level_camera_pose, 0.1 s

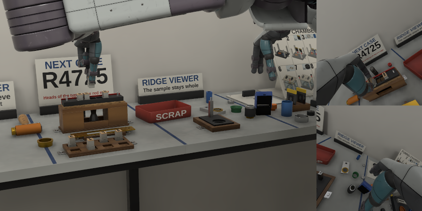R 351 279 1569, 0 100 0, -16 0 99, 119, tips 21 -14 152, 30 130 154, 6 130 155. L -216 264 1461, -1 100 4, 44 4 -90, 4, tips 21 -40 153, 24 -75 154, 9 -55 79. Base. Camera 1240, 0 24 97, 100 1 0
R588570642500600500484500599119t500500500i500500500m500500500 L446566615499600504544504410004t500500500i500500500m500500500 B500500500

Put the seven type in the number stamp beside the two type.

L446568622499600505544505410000t502484495i503516494
